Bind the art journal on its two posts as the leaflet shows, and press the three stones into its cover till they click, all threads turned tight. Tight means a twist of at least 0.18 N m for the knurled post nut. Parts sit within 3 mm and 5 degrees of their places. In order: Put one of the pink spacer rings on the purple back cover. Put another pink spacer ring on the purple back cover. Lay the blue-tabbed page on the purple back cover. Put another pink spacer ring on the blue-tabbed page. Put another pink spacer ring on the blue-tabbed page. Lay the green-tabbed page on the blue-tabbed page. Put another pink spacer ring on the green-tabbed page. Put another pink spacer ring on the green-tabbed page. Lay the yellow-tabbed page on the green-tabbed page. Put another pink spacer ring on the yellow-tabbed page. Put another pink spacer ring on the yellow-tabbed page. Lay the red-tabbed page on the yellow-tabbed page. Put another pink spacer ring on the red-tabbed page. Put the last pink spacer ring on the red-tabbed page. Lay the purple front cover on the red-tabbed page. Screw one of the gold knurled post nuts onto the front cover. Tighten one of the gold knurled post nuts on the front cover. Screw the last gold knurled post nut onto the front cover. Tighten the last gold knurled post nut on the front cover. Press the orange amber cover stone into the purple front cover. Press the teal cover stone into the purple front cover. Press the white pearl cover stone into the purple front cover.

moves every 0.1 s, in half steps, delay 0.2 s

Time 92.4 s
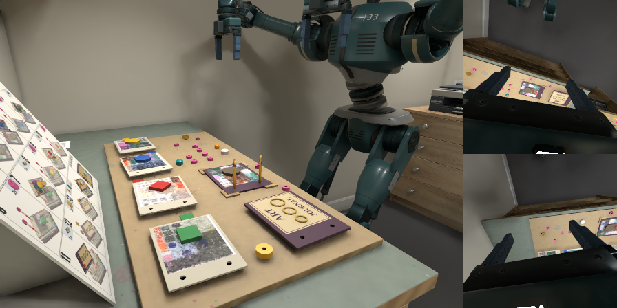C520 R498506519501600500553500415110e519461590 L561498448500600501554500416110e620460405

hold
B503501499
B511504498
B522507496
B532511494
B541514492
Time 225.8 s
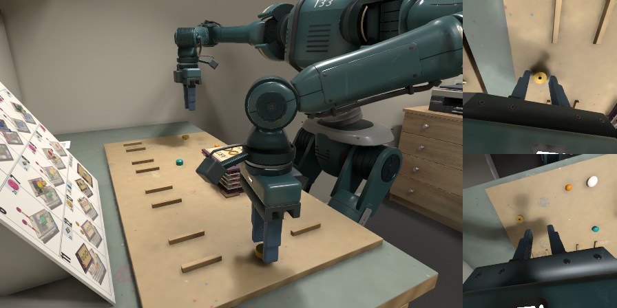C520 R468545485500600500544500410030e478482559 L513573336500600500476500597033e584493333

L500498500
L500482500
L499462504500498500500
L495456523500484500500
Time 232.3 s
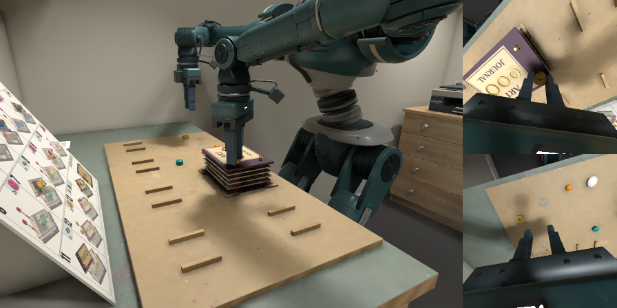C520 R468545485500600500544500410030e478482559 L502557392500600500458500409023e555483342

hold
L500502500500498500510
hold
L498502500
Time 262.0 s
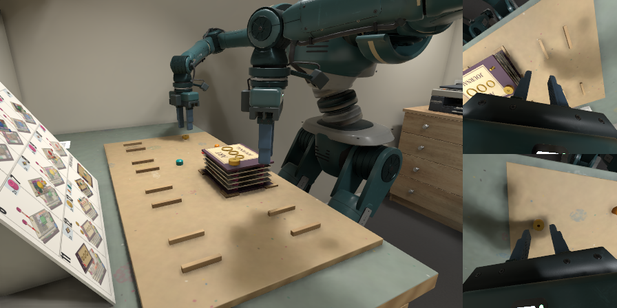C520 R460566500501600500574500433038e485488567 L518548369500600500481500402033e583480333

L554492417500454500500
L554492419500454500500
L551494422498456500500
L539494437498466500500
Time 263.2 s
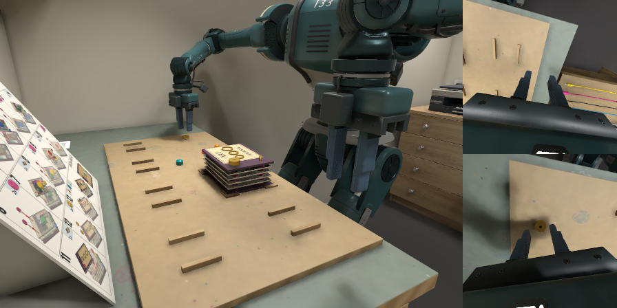C520 R460566500500600500575500433038e485488567 L540545337500600500544500410033e614484336

R500534498
R502530498
R502518498
R500506500
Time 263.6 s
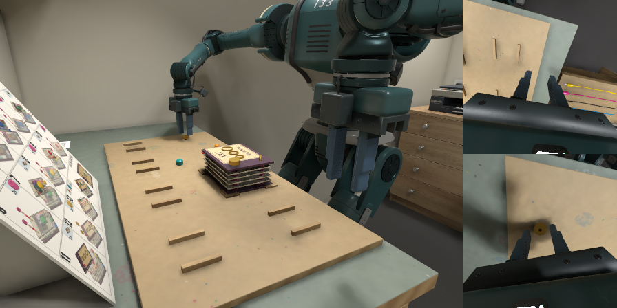C520 R460571500500600500575500434038e484489566 L540545337500600500544500410033e615484336

hold
R500500500500500502476
hold
hold
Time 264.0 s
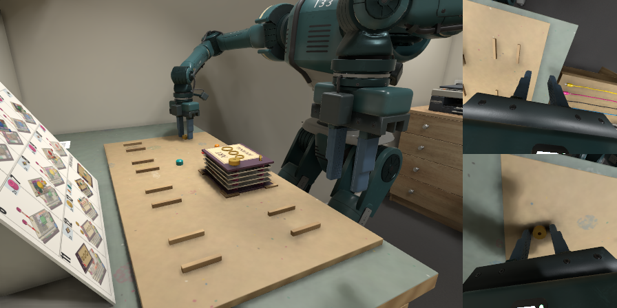C520 R460573500500600500575500434038e484490565 L540545337500600500544500410033e615484336

hold
R500496500
R500480500
R501462496
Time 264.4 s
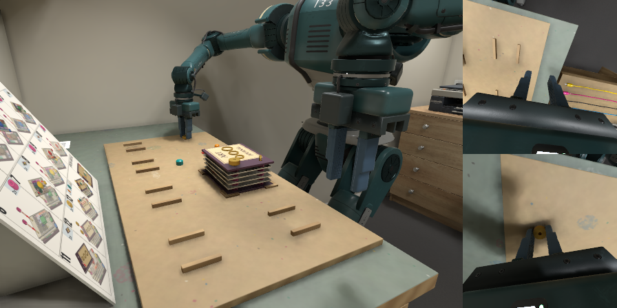C520 R460574500500600500575500434024e484490565 L540545337500600500544500410033e615484336

R513450478500496500500e493482493
R527448453500492498500
R538458429500484498500
R546474414500478500500
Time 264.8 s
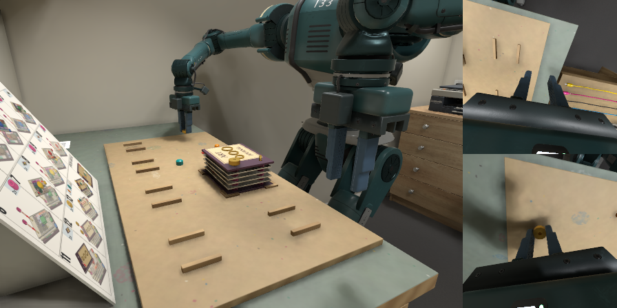C520 R461566498499600500576500435023e484488566 L540545337500600500544500410033e614484336

R551484406500476500500
R554486405500476500500
R554488405500478500500e452498407
R554488405500478500500e458492397
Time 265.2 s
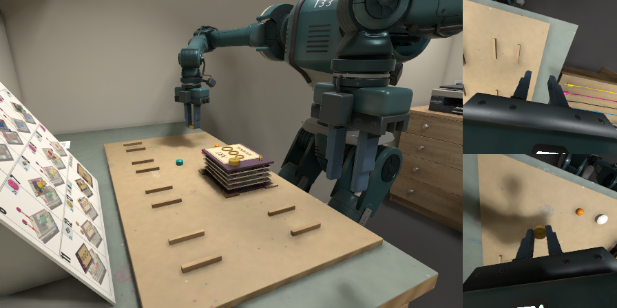C520 R471560481500600500585500447023e474487553 L540545337500600500544500410033e614484336

R552488404500478500500
R551488406498478500500
R554488405498478498500
R553486406500478498500
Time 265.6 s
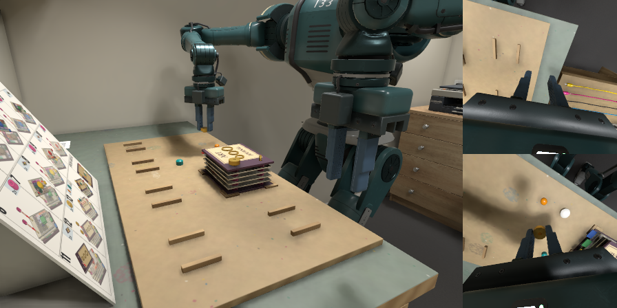C520 R483557460499600501592501462023e465486530 L540545337500600500544500410033e614484336

R554486405500478500500
R552488404498478500500
R551488406498478500500
R553486406498476500500
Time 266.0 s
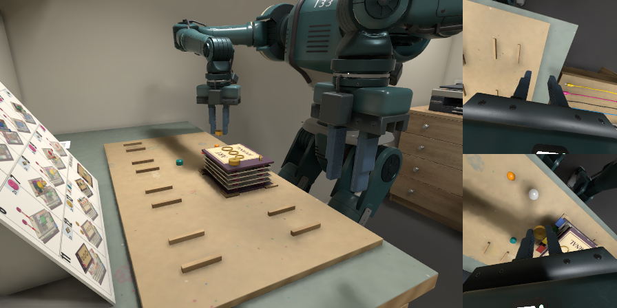C520 R494554439500600501598500478023e464486505 L540545337500600500544500410033e614484336

R553486406498478500500
R553488406500478500500
R551490406500476500500
R549492412498478500500
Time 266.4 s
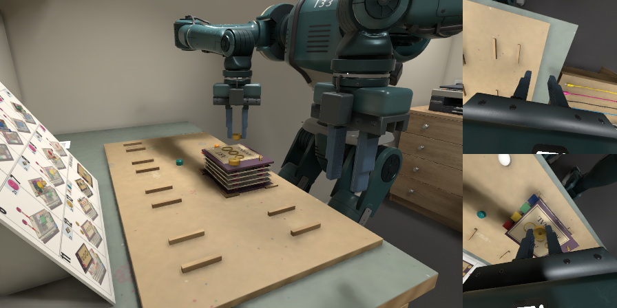C520 R506551418500600500600500495023e470487483 L540545337500600500544500410033e614484336

R537506435498484500500
R522518459498490500500
R509514479
R503504494
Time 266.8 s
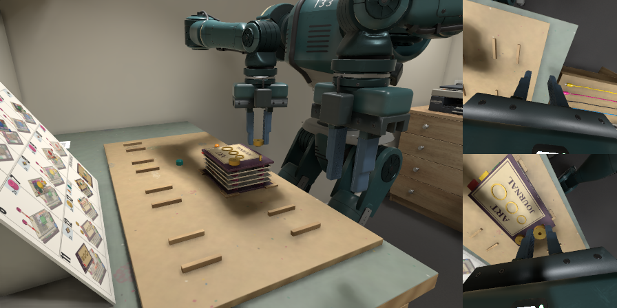C520 R516551400500600501599500510023e480487465 L540545337500600500544500410033e614484336

R500500500
hold
hold
R497504510
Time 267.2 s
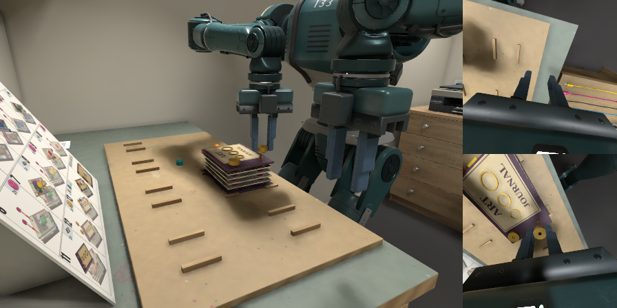C520 R517552398500600500599500512023e482488463 L540545337500600500544500410033e614484336

R495508520
R498510516
R499510504
R500510500
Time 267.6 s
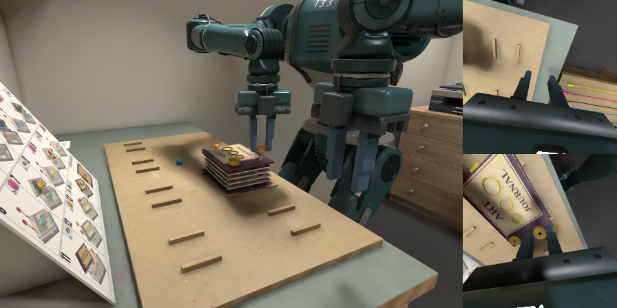C520 R517554400500600500599500512023e481489464 L540545337500600500544500410033e615484336

R500508500
R500508500
R500508500
R500510500
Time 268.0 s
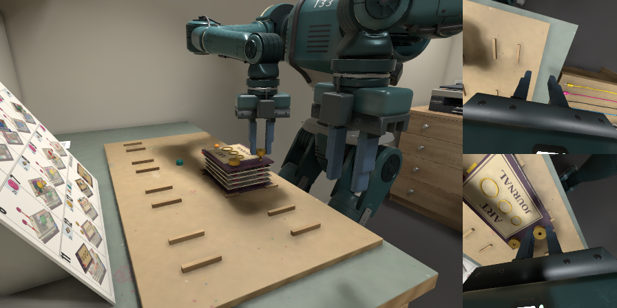C520 R517555400500600500599500512023e481490465 L540545337500600500544500410033e615484336

R500512500500508500500
R500508500500546500500
R498504500500588500500
R498504500500608500500
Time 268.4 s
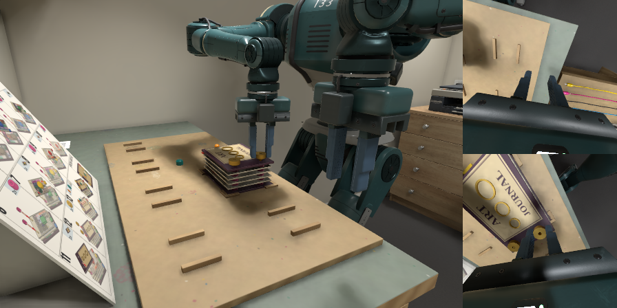C520 R517557400500600500600500505023e481491465 L540545337500600500544500410033e615484336

R498504500500612500500
R498504500500612500500
R498504500500612500500
R498504500500612500500
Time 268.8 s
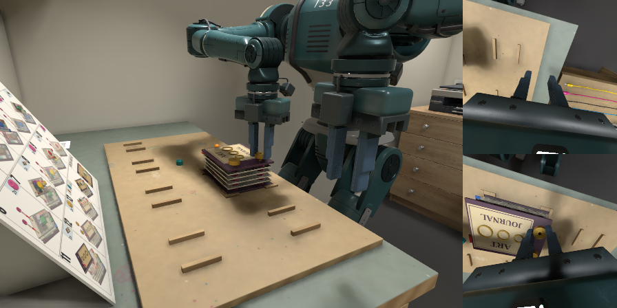C520 R517557400500600500574500433023e481492465 L540545337500600500544500410033e615484336

R498504500500614502500
R498504500500612502500
R498504500500612500500
R500504500500612500500
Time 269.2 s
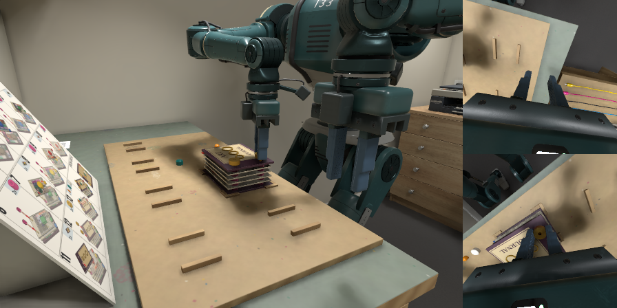C520 R517557400500600500500500400023e481493465 L540545337500600500544500410033e615484336

R500504500500612500500
R500504500500612500500
R500504500500612502500
R500504500500614502500
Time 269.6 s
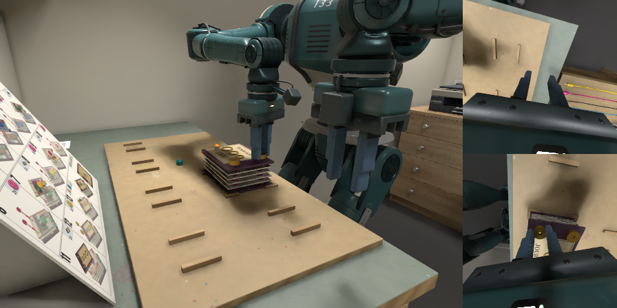C520 R517557400500600500426501433023e481494465 L540545337500600500544500410033e614484336

R500504500498612500500
R500504500498610500500
R500504500500614500500
R500504500500612500500
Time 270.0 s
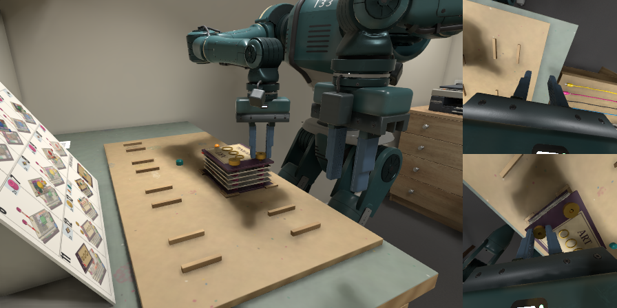C520 R517557400500600500401500510023e481496465 L540545337500600500544500410033e614484336

R500504500500612500500
R500504500500612500500
R500504500500614500500e504522503
R500504500500612500500
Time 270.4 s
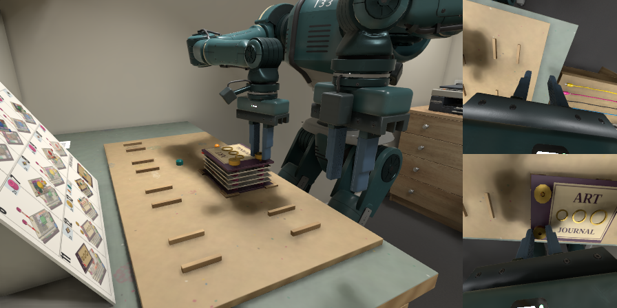C520 R517558400500600500441500581023e481498466 L540545337500600500544500410033e614484336

R498504500500612500500
R498504500500614500500
R498504500500606502500
R498504500500566502500
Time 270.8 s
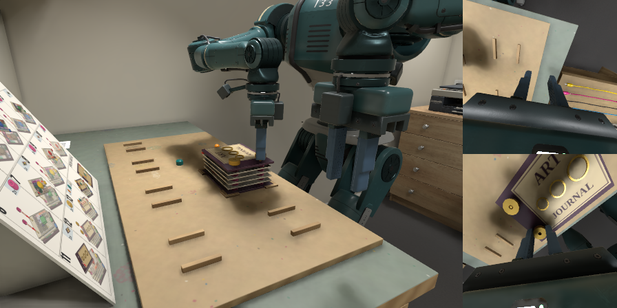C520 R517558400500600500520500598023e482502466 L540545337500600500544500410033e615484336

R498504500500526500500
hold
hold
R498504500500500500510
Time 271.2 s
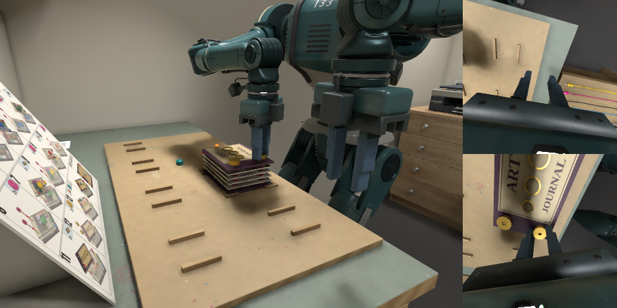C520 R517558400500600500557500582023e482504466 L540545337500600500544500410033e614484336

hold
hold
R500500500 L500500500
R500500500500492500500
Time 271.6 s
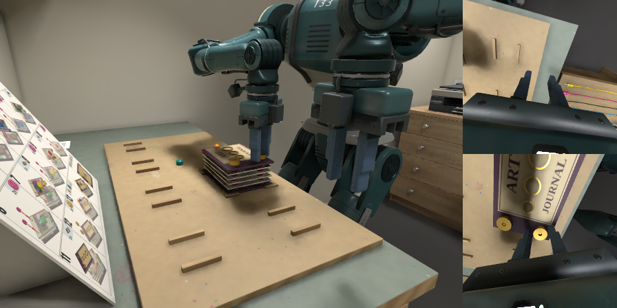C520 R517558400500600500557500582033e482504466 L540545337500600500544500410033e614484336

R500500500500454500500
R500500498500412500500
R500500500500394500500
R500500500500390500500
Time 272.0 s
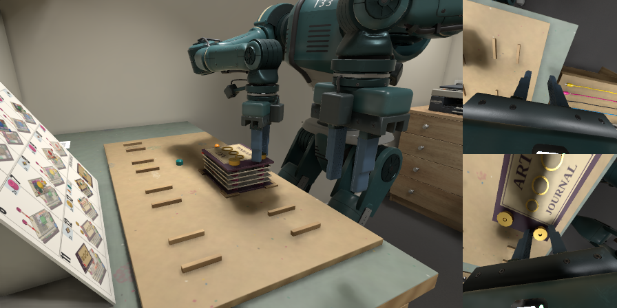C520 R517558400500600500536500593033e482503466 L540545337500600500544500410033e614484336

R500498500500388500500
R502500500500388500500
R500500500500390500500
R500500500500388500500
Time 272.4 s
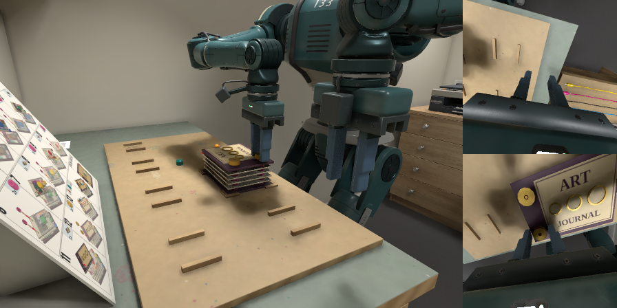C520 R517558400500600500456500590033e481500466 L540545337500600500544500410033e614484336

R500500500500390500500
R500500500500390500500
R500500500502390500500
R500500500502390500500
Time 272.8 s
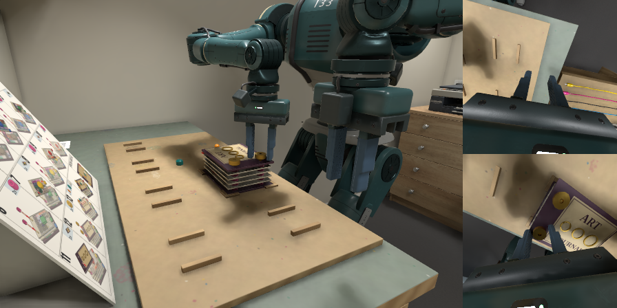C520 R517558400500600500404500526033e481497465 L540545337500600500544500410033e614484336

R500500500500390500500
R500500500500388500500
R500500500500390500500
R500500500500390498500
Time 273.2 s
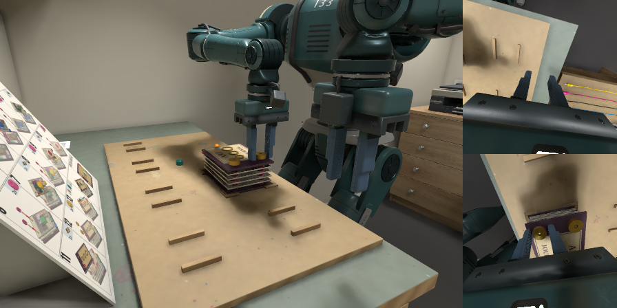C520 R517558400500600500416500446033e481494465 L540545337500600500544500410033e614484336

R500500500502388500500
R500500500500390500500
R502500500500390500500
R500500500502390500500
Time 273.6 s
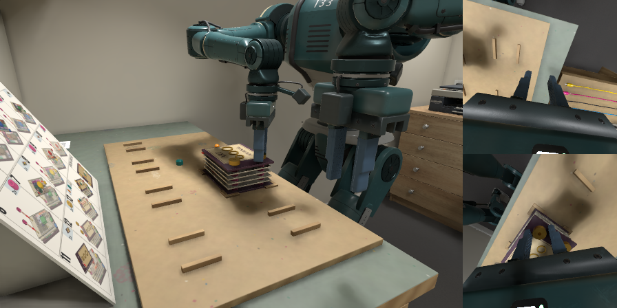C520 R517558400500600500484500401033e481492465 L540545337500600500544500410033e614484336

R500498500502388500500
R500498500500388500500
R500500500500388500500
R500500500502390500500
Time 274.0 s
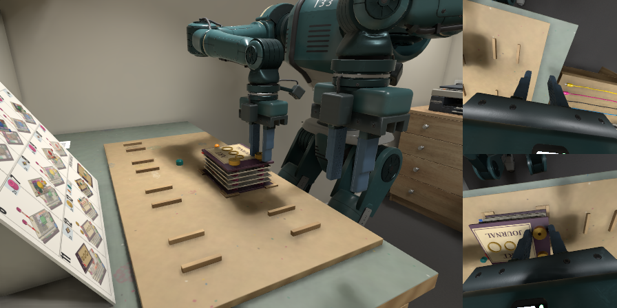C520 R517558400500600500562500422033e481491464 L540545337500600500544500410033e614484336

R500500500502390500500
R500500500500396500500
R500500500500434500500
hold
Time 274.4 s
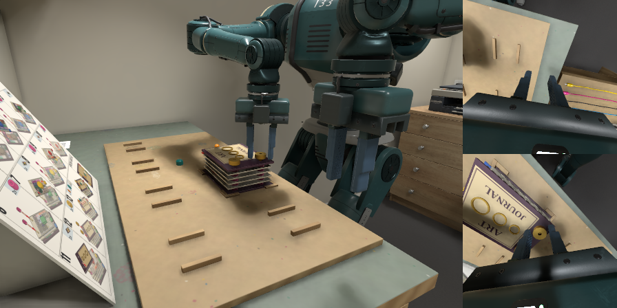C520 R517558400500600500600500493033e481490464 L540545337500600500544500410033e614484336

hold
R500500500500500500481
hold
hold
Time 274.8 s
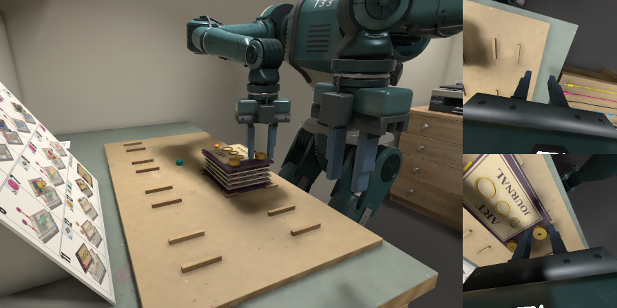C520 R517558400500600500599500512033e481489464 L540545337500600500544500410033e614484336

hold
R500500500500508500500
R500500500500548500500
R500500500500588500500e500512502
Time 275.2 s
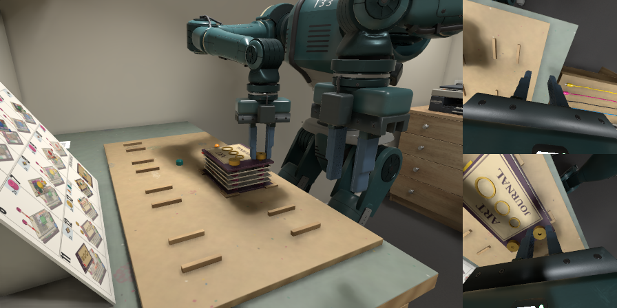C520 R517558400500600500599500512024e481489464 L540545337500600500544500410033e614484336

R500500500500606500500
R500500500498610500500
R500500500498612500500
R500500500498612500500
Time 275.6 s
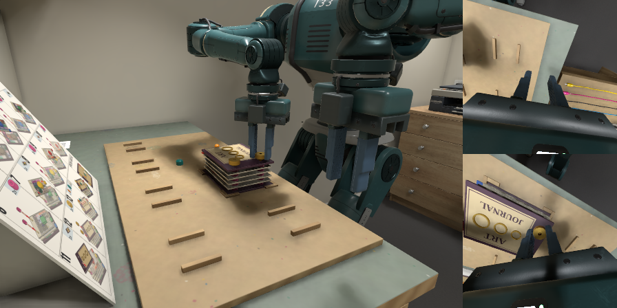C520 R517558400500600500586500450023e481491464 L540545337500600500544500410033e614484336

R500500500500610500500
R500500500498610500500
R500500500498612500500
R500500500498610500500
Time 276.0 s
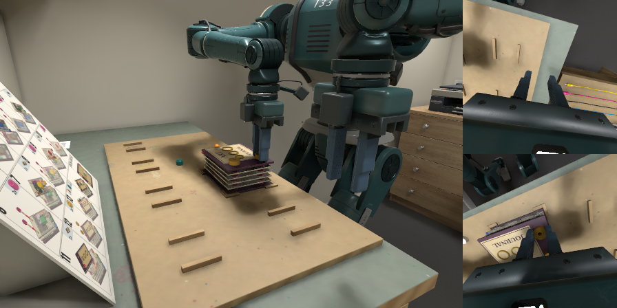C520 R517558400500600500520500402023e481492465 L540545337500600500544500410033e614484336

R500500500498610500500
R500500500498610500500
R500500498500612500500
R500500498500612500500
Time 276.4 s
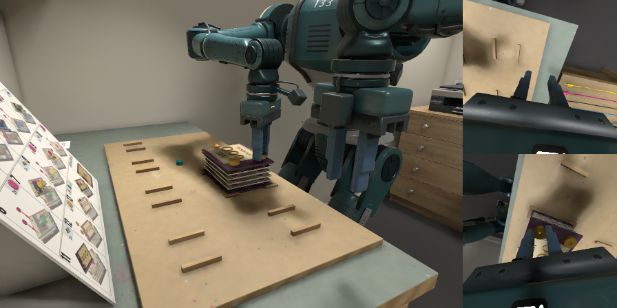C520 R517558400500600500441500419023e481494465 L540545337500600500544500410033e614484336

R500500500498610502500
R500500500498610502500
R498500500500612500500
R498500500500612500500
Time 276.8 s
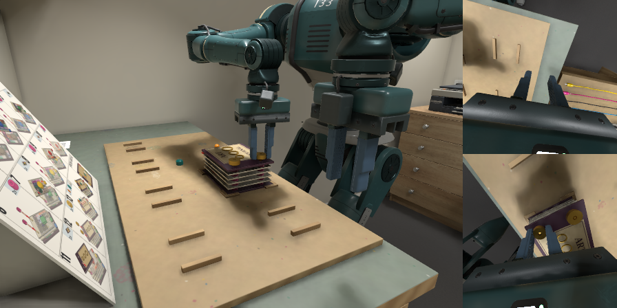C520 R517558400500600500401500489023e481495465 L540545337500600500544500410033e614484336

R498500500500610502500
R498500500500612502500e501518504
R498500500500612500500
R498500500500612500500
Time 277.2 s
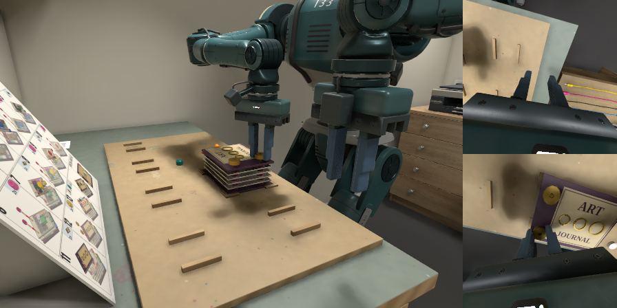C520 R517558400500600500425500567023e481497466 L540545337500600500544500410033e614484336

R498500500500612502500
R498500500500610502500
R498500500500612500500
R498500500500604500500
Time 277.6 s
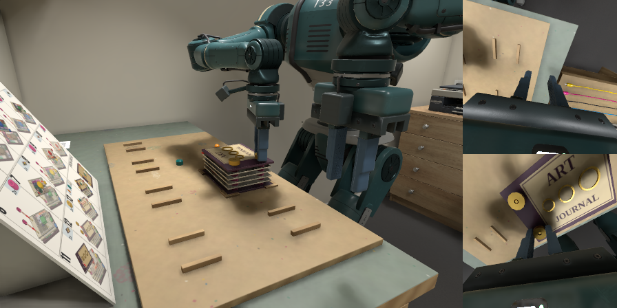C520 R517558400500600500500500600023e482501466 L540545337500600500544500410033e614484336

R498500500500566502500
R498500500500524502500
R498500500500504500500
hold
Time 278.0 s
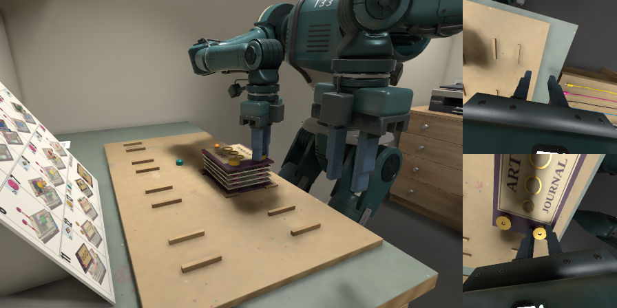C520 R517558400500600500557500582023e482504466 L540545337500600500544500410033e614484336

R498500500500500500510
hold
hold
hold
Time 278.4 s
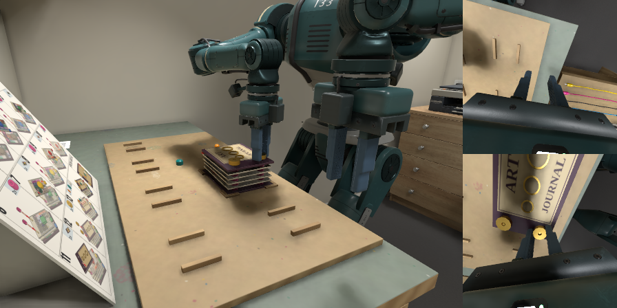C520 R517558400500600500558500582028e482504466 L540545337500600500544500410033e614484336

R502500500500490500500
R502500500500452500500
R502500500500412500500
R500500500500394500500
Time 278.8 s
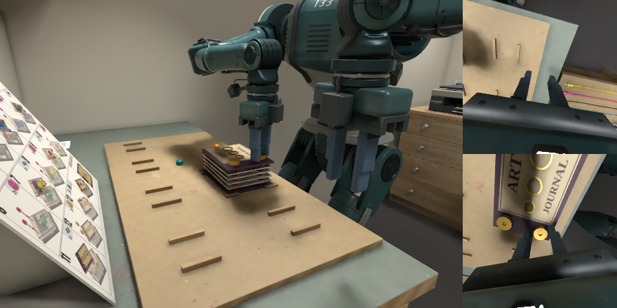C520 R517558400500600500551500586033e482504466 L540545337500600500544500410033e614484336

R500500500500388500500
R500500500500388500500
R500500500500390500500
R500500500500390500500
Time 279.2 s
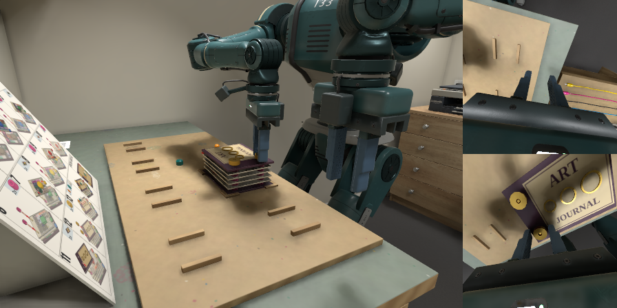C520 R517558400500600500474500597033e482500466 L540545337500600500544500410033e614484336

R500500500500388500500
R500500500502388500500
R500500500502388500500
R500500500500390500500
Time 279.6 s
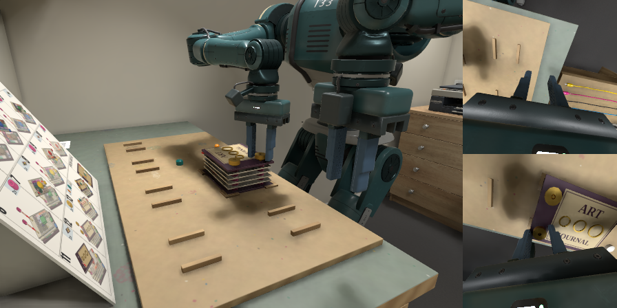C520 R517558400500600500411500546033e481497466 L540545337500600500544500410033e614484336

R500500500500390498500
R500500500500388500500
R500500498500390500500
R502500500500390500500
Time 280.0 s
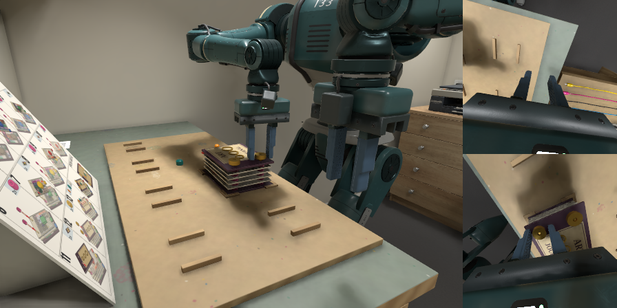C520 R517558400500600500406500465033e481495465 L540545337500600500544500410033e614484336

R500500500500390500500
R500500500502388500500
R500500500502388500500
R500500500500388500500
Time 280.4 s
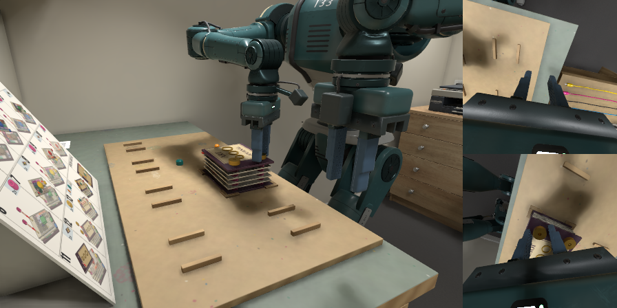C520 R517558400500600500463500407033e481493465 L540545337500600500544500410033e614484336

R500500500500390500500
R500500500502390500500
R500500500502388500500
R500500500500390500500
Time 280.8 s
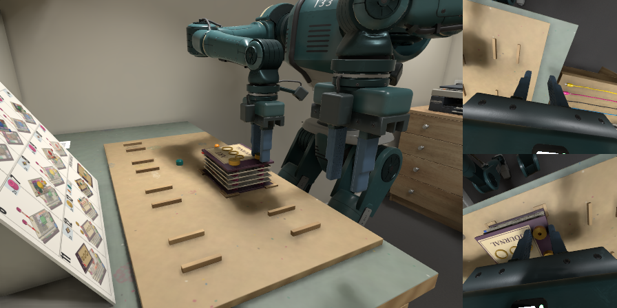C520 R517558400500600500545500411033e481491465 L540545337500600500544500410033e614484336

R500500500500390498500
R500500500502388500500
R500500500502398500500
R500500500500436500500
